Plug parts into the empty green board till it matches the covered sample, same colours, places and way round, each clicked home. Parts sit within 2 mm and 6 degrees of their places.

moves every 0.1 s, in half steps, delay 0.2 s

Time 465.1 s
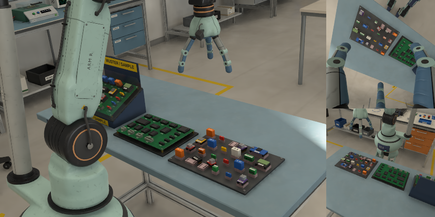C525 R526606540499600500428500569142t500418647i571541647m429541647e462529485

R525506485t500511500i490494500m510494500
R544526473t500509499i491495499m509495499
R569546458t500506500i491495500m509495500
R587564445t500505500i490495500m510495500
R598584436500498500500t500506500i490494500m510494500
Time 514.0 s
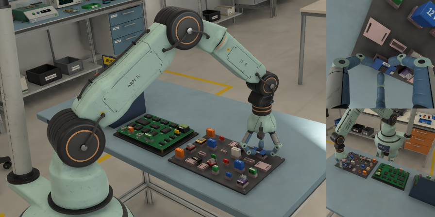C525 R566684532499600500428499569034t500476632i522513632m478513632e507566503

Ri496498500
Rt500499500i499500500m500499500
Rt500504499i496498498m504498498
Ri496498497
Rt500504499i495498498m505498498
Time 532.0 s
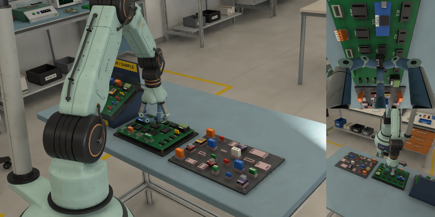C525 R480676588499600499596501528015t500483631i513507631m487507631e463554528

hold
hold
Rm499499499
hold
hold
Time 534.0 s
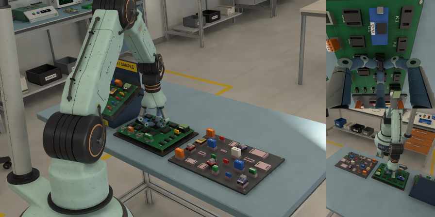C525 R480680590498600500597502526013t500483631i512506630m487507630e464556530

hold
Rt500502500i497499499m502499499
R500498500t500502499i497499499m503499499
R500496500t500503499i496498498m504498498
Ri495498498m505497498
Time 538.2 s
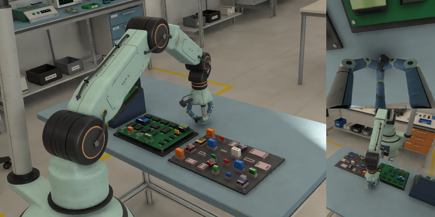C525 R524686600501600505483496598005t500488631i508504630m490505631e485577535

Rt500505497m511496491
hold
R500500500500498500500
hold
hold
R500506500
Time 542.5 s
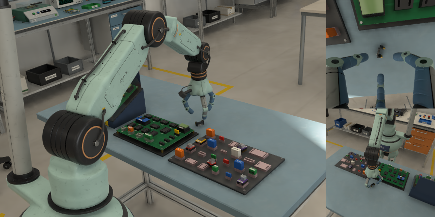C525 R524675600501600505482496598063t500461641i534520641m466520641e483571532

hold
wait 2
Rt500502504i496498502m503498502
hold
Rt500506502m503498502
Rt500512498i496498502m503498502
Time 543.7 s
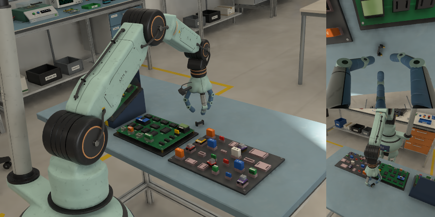C525 R524674600501600505482496598040t500481639i528516645m472517645e483570532

Rt500509497
Rt500508497
Rt500508497
Rt500508496
Rt500508496
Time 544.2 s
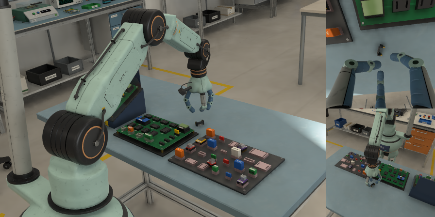C525 R524674600501600505482496598032t500495634i529517646m470517647e483570532

Rt500508496
Rt500508496
Rt500509491
Rt500509492
Rt500509492
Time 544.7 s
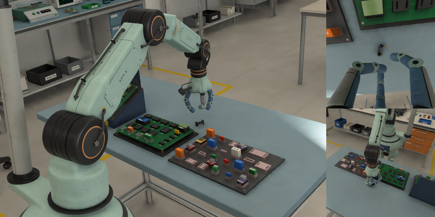C525 R524674600501600505482496598035t500509628i529517646m470517647e483570532

Rt500509491
Rt500508491
Rt500507491
Rt500505493
hold
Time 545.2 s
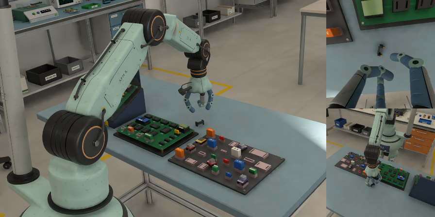C525 R524674600501600505482496598044t500523613i529517646m470517647e483570532

Rt500501497
hold
R501498499504498501500
R501496496510496504500t500500498
R500496492520490511500
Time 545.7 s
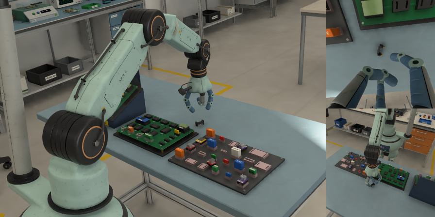C525 R524674600501600505482495598047t500527606i529517646m470517647e483570531

R499500486529486516500t500501498
R501502484536484517500t500501498
R501506482543482518500t500501498
R501514482547480517500t500500498
R502526483544482514500t500500498
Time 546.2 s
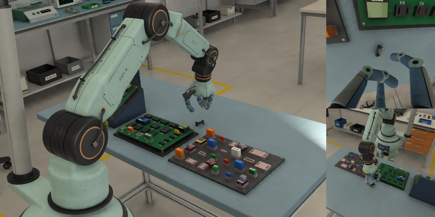C525 R523673598488595528474469591047t500528603i529517646m470517647e488563523

R502540486539486511500t500500499
R502548489530490509500t500501501
R501538493520494505500
R500524497
hold
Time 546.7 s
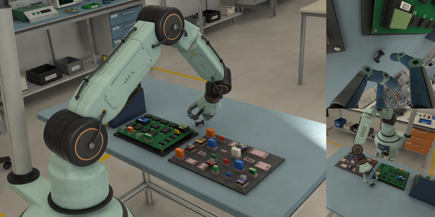C525 R523682594473578556468438572048t500528602i529517646m470517647e497569519

R500504500501500501500
hold
Rt500500499
hold
Rt500500501
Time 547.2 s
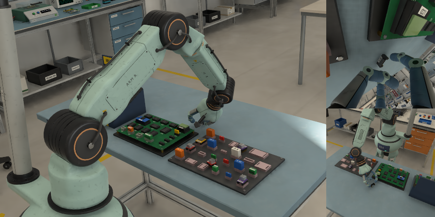C525 R523684594472577558468436570048t500529602i529517646m470517647e498571519

Rt500500501
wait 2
Rt500500499
R499502501497500500500
R499504501
R499506501t500500501
R499508501
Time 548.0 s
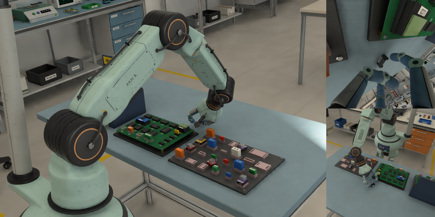C525 R523685595472577557468437570048t500529602i529517646m470517647e498571520

R500512500
R500512500
R500510500t500500499
R500508500
R500504500500498500500
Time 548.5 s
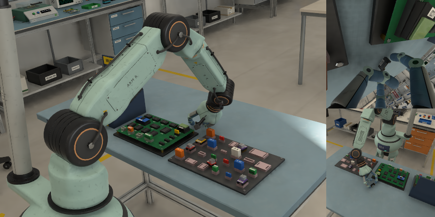C525 R523687595472577557468437570048t500529602i529517646m470517647e499573521

Rt500500501
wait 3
Rt500500499
hold
hold
Ri498498501m503499501
hold
Ri498499501m503498501
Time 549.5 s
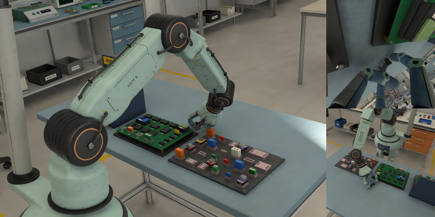C525 R523688595472577557467437570048t500529602i529517647m471517647e499573521

Ri496498500m504497499
Ri496498500m505497499
Ri496498500m505497499
Ri496498499m504497499
R500502500i495498499m504497499
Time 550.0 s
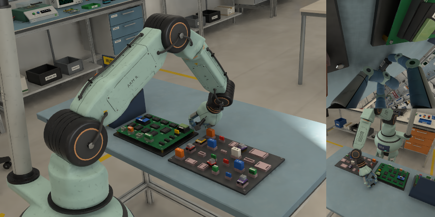C525 R523688595472577557467436570040t500529602i524514647m476514647e499573521

Ri495497499m504497499
hold
Ri495497498
Ri494497498m505497499
hold
R500500500
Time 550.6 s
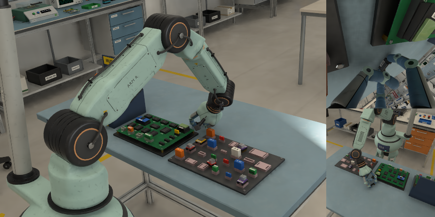C525 R523688595472577557467436570038t500529602i522513647m477513647e499573521

R500498500i494498498m504497499
R500494500
R500488500i493499498
R500484500i493500498
R500482500
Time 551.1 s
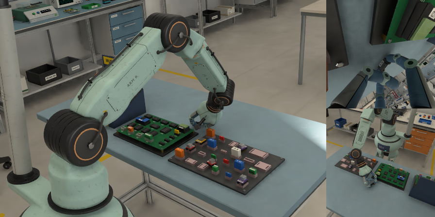C525 R523686595472577557467436570037t500529602i521511647m476511648e499572520

R500486500i493501499
R500490500
hold
R500498500
hold
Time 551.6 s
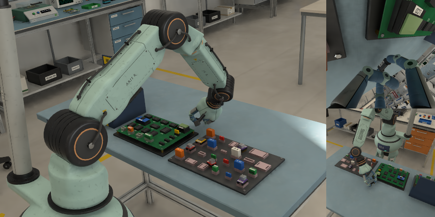C525 R523683595472577557467436570037t500529602i520513647m475511648e498570519

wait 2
R500492500
R500482500
R500470500496500496500
R499464501491498492500
R497466506483496486500
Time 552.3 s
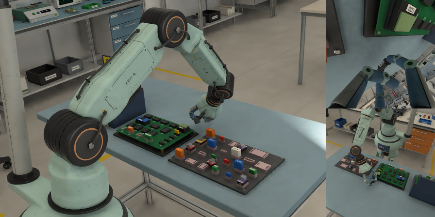C525 R523679595472578556467438571037t500529602i520513647m475511648e496567519

R495478509474494478500
R495488509468494470500
R495494512463492466500
R495498512461492466500
R496500513458492466500
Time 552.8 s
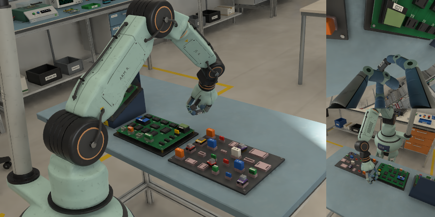C525 R522674596488593534452465580037t500529602i520513647m475511648e487562522

R496500513458490466500
R493500513456490468500
R495500512456490468500
R495502512455492469500
R495504512455492469500
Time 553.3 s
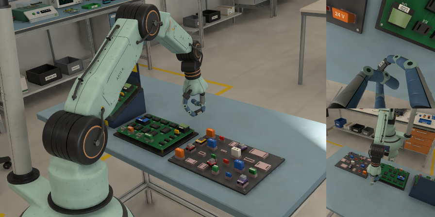C525 R522674598516599496440513579037t500529602i520513647m475511648e478568533

R493506510454490471500
R493506510455492472500
R495512509458492475500
R495524506462494479500
R496534504471496484500
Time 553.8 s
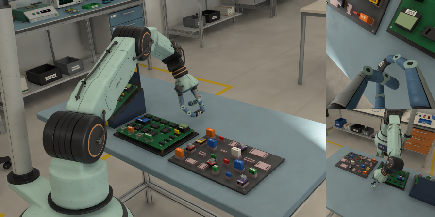C525 R522675600541582461443557560037t500529602i520513647m475511648e470590548

R496532502483498489500
R499524499491498495500
hold
hold
hold
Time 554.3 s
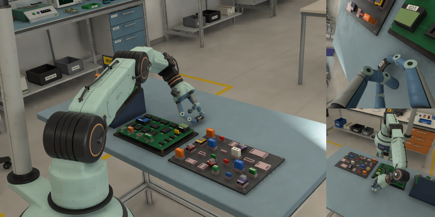C525 R521681600549572451447569549037t500529602i520513647m475511648e467607552

hold
hold
R497504500496498496500
R497504500490494493500
R499504501490492493500
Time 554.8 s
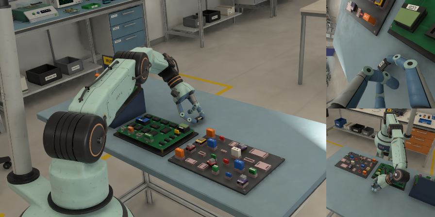C525 R521681600550571450448571548037t500529602i520513647m475511648e467608553

R499502501491494492500
R497504500491494492500
R497506500490494493500
R500508500493496496500
R500510500
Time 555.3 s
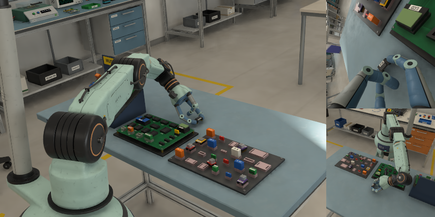C525 R521682600558562447450578538037t500529602i520513647m475511648e464614554

R500508500
R500508500
R500506500
R500504500
hold
